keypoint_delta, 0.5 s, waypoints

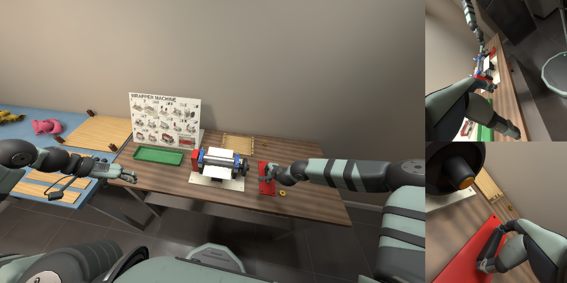R 281 659 348, 0 100 0, 18 0 98, 64, tips 13 3 105, 20 79 105, 5 80 105, -9 34 53. L -341 498 230, -1 100 0, -97 -1 -25, 81, tips 13 9 104, 20 -88 105, 5 -88 105, -8 -34 55. Base. Camera 685, 0 75 66, 100 0 0

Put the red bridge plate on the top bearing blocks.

R500462500503499514497499485t503537493i499479500m499482498r500500496 L500500500500500500500500500t500500500i500500500r500500499 B500500500
